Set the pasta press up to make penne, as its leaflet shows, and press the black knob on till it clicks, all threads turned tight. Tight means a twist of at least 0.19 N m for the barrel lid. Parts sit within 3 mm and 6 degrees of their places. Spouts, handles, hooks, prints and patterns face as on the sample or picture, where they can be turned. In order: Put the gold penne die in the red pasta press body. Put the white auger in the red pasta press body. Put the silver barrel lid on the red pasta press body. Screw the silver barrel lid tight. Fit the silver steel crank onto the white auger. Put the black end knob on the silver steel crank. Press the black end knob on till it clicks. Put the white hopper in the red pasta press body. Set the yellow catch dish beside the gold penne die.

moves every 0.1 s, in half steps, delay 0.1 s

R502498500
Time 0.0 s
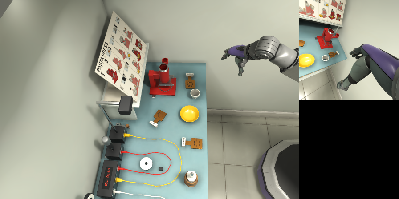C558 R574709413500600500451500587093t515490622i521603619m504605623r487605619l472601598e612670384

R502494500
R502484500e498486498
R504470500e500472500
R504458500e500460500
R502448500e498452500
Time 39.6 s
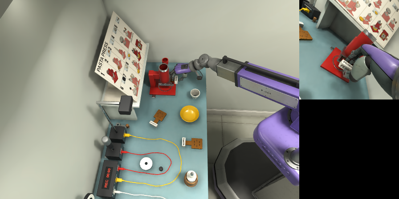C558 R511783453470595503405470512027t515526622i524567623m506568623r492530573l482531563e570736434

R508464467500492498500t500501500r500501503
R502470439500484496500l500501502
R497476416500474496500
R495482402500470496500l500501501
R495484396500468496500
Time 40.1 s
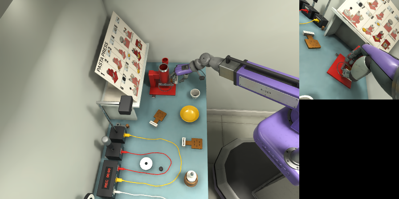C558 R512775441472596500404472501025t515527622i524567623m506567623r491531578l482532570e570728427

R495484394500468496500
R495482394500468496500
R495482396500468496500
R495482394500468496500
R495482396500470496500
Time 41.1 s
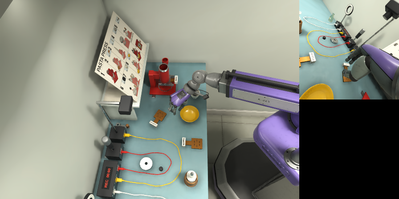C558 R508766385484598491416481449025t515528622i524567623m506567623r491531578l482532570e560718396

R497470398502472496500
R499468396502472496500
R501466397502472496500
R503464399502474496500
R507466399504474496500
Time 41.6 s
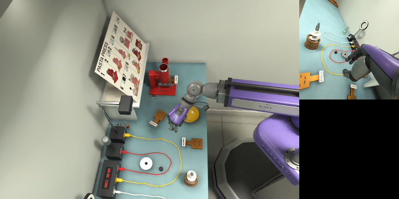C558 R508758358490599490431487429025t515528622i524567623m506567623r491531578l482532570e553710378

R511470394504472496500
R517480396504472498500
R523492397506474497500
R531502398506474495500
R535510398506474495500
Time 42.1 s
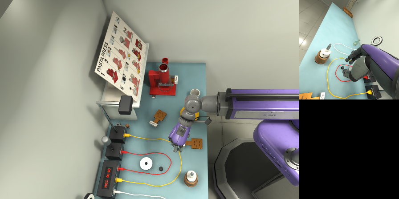C558 R511753331496600494450493414025t515528622i524567623m506567623r491531578l482532570e549704358

R538518407506476497500
R539524417506480497500
R534520438504484498500
R524514459502488498500
R512506481
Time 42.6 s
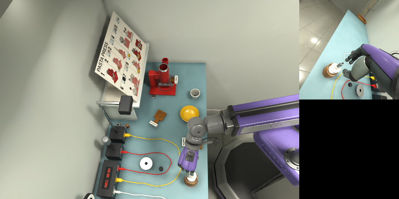C558 R520757308500600500468500405025t515528622i524567623m506567623r491531578l482532570e551706339

R503502494
hold
hold
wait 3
R500500504
hold
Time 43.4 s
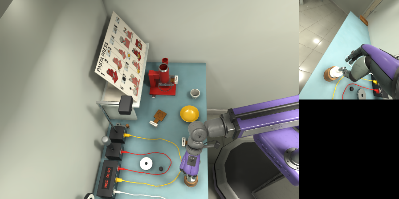C558 R522758305500600500470500405025t515528622i524567623m506567623r491531578l482532570e551707337

hold
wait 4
R502510502500500502500
R500522502500502502500
R500530502
R500530500
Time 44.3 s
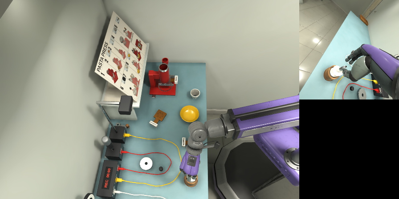C558 R522761305500600500469500405025t515528622i524567623m506567623r491531578l482532570e552709337

R502526502
R502524502
hold
R502504502
hold
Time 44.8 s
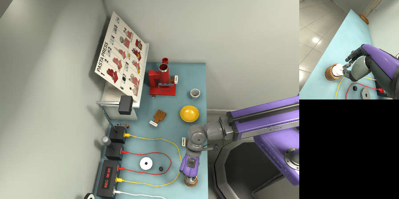C558 R521768305500600500469500405025t515528622i524567623m506567623r491531578l482532570e552714337

hold
R500500500t500502500i500501500m500499500
Rt500505500i500497500m500496500
Rm500496500
Rt500504500m500496500
Rt500504500i500497500m500496500
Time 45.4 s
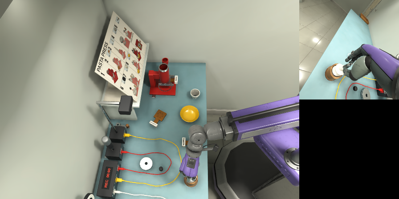C558 R521768305500600500469500405019t515531622i524565623m506564623r491531578l482532570e552714337

Rt500504500i500497500m500496500
Rt500504500i500497500m500496500
Rt500504500i500497499m500496500
Rt500499500i500497499m500498500
Rm500501500
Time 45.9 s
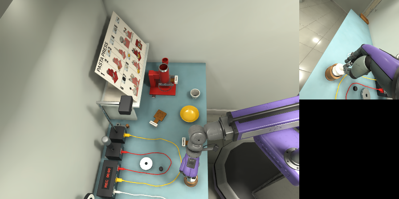C558 R521768305500600500469500405010t515536622i524561623m506560623r491531578l482532570e552714337

Ri500500501
Rm500501500
hold
Ri500498500
Ri500495499
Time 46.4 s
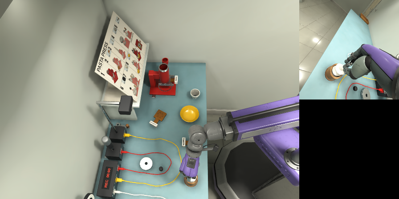C558 R521768305500600500469500405011t515534622i524560622m506560623r491531578l482532570e552714337

Ri500495499
Ri500495499
Rt500506498i499499500m500497499
Rt501510497i499499500m500496499r500499496l501499497
R502496502
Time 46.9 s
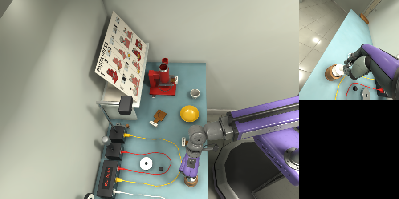C558 R521768305500600500469500405008t515535622i524556622m506559623r491531578l482532570e552714337

R502482502i499496499m500496499r500499496l502499496
R500464502t502509497i499494498m500495498r500499496l502500496
R500446502500502500500t502510496r500499496l502500496
R500436500r500499496l501499496
R500432500t502512495i498494498m499494497r500499496l501499496
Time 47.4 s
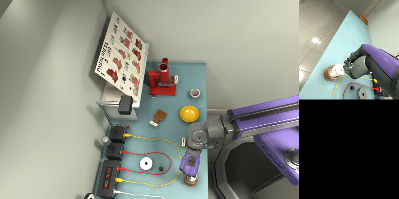C558 R521760306500600500468500405006t515536622i524556621m507558623r492530572l484531563e552709337

R499432506t502513495i498493498r500499496l500499496
R493440529498506500500t502514495m499493497r500499496
R484450556498514500500i498492498r500499496l500500498
R478456577500520500500r500500496
R474456591500522500500l500501499
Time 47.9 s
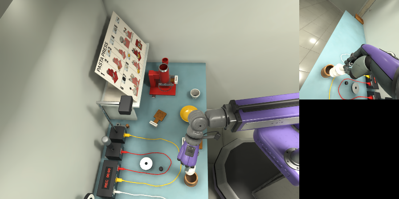C558 R519745313499600500462499407006t515537622i524556621m506558623r492528567l483530558e552697341

R472458598500522500500
R472458598502522500500r500500497
R474460595502524500500
R474462597502526500500
R477464599500526500500
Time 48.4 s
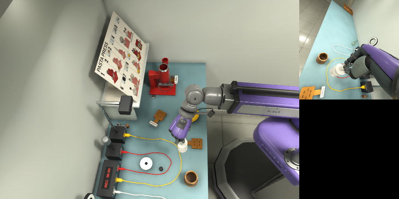C558 R511734338500600500443500418006t515536622i524556621m506558622r492528565l483531557e550688359

R477464599500528500500
R479466601502530500500
R479468601502530500500
R479470603502532500500
R481470603502534500500
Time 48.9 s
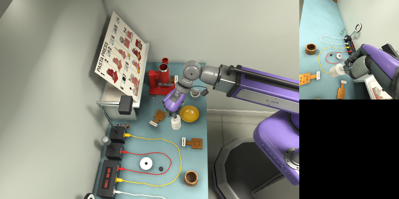C558 R505725365500600499424500435006t515536622i524556621m506558622r492528564l483531557e548681378

R483472600502534502500
R483476602500534502500
R483478604500536500500
R483480604502536500500
R485482606502538500500
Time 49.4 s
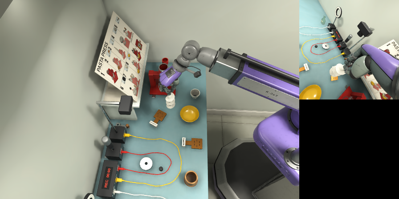C558 R501719389500600499409500459006t515536622i524556621m506557622r492528564l483531557e547675395

R488486608502538500500
R488490608502536500500
R487492606502536502500
R489494606502538502500
R490496608502538500500
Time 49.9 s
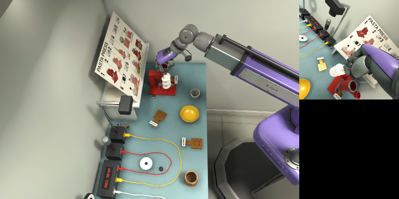C558 R497716420500600499400500495006t515536622i524556621m506557622r492528564l483531557e546672411

R490498608502538500500
R491500606502538500500
R493500599502536502500
R494500589502530502500
R495500565502522500500
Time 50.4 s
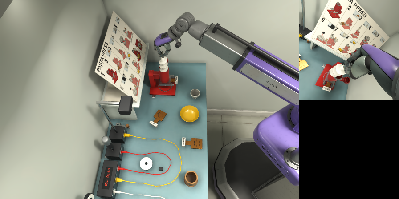C558 R494716447500600499404500527006t515536622i524556621m506557622r492528564l483531557e542671428

R499500542502516500500
R500500520
hold
hold
hold
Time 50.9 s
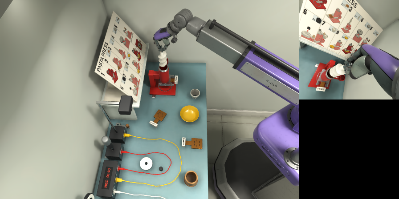C558 R493716455500600500407500536006t515536622i524556621m506557622r492528564l483531557e540671434

hold
hold
R504496498
Ri499494498
R504496498
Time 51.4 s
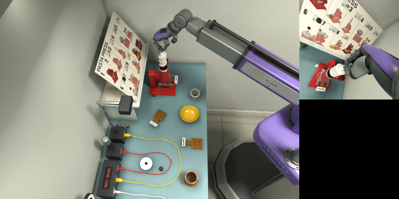C558 R493716455500600500407500536006t515536622i524556621m506557622r492528564l483531557e540671434

hold
hold
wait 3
R504504498500504502500
R506510495502508502500
R506514495502508502500
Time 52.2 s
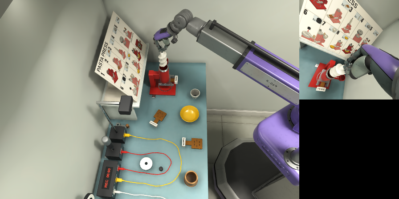C558 R493717455500600500407500537005t515536622i524556621m506558622r492528564l483531557e541672433

R504514496502506500500
R504512498
R504512500
R502512502
R502512502
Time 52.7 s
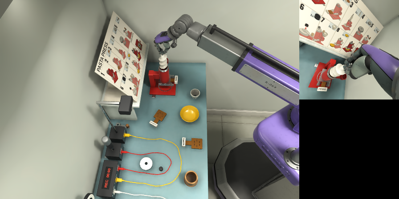C558 R494721454500600502409499541005t515536622i524556621m506558623r492528564l483531557e541676431

hold
Rm500493496
hold
hold
R502508500500498502500
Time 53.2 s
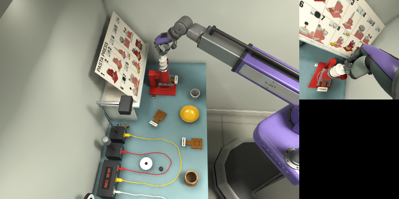C558 R494723454500600502409499541005t515536622i524556621m506557622r492528564l483531557e541677431

R500522502502498502500
R500536502
R502544500
R504552500
R504556500
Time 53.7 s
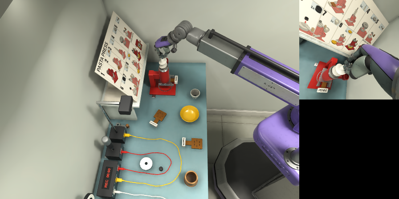C558 R493730455499600503408498540005t515536622i524556621m506558622r492528564l483531557e541684431

R502558500
R502558500
R504548500
R504538500
R502526500
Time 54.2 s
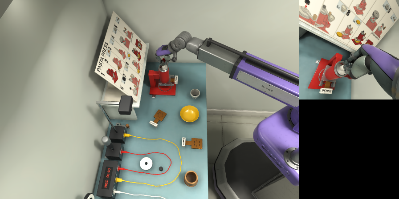C558 R493746455499600503409498540005t515536622i524556621m506558622r492528564l483531557e541697431

R502518500
R504508498
hold
hold
hold
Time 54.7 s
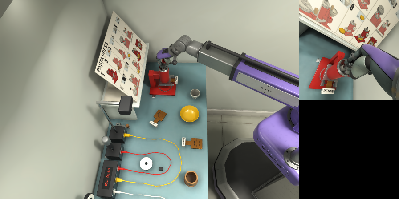C558 R494751455499600503409498540005t515536622i524556621m506558622r492528564l483531557e541701431

R502498500t501508497i499497499m500496498r500500499
R502500500t500499500i500499500m500501500r500499500
Ri500501500r499500500
Rr500500499
Rt500499500i500501500m500501500r500501500
Ri500501500m500501500
Rt500495500i500505501m500506500
Rt501493500i500512501m500510500r500501506l499501504
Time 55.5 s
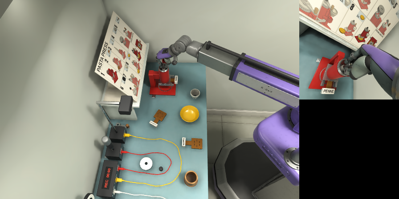C558 R493751455499600503409498540009t514534622i524557622m506559622r492528565l483531557e541701431

Rt501495500i499509501m500507500r499501507l500500508
Rm500502500r499501505l500501510
Ri500502500r499502507l500501507
Rr500501504l500500502
Rm500500501r500501503l500501502
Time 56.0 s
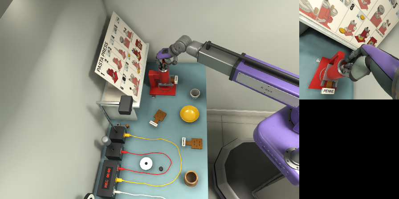C558 R493751455499600503409498540022t515529622i523566623m506567622r491530574l482532566e541701431

R502498500r500500502l500501502
Rt500501500i500502500l500501504
R502486500t500497501i500505501m500503500r500500501
R502470500t500486502i501515501m500514501l500500501
R501454492500498500500t500475501i500524500m500524500l500500501
R502446482t500475499i500523498m500524499
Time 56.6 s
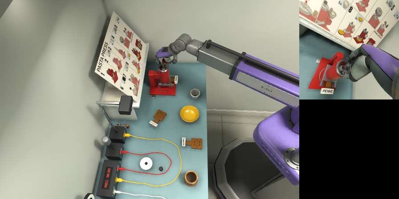C558 R493747455499600503408498540039t515521623i524576624m506575624r491531578l482533570e541699431

R499458454500496500500m500515499
R493480420500492500500
R491498398498490500500t500497500
R490504392498488500500
R490508392498484500500
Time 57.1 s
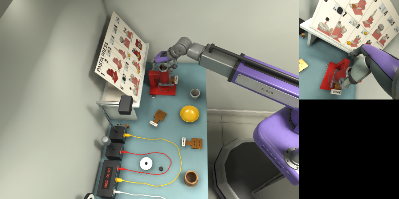C558 R491741437499600502406498535080t515500622i524595622m507595623r491531578l482532570e541693419

R488516393498480500500
R485522395498476500500
R483528397498474500500
R483534399498470500500
R481540399498466500500
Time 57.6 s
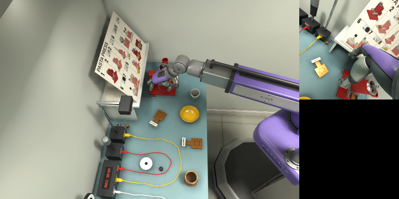C558 R487747409499600502401499515080t515500622i524595622m507595623r491531578l482532570e539697399

R482542403498464500500
R480544404498464500500
R478548406498464500500
R476550406498464500500
R476552408498466500500
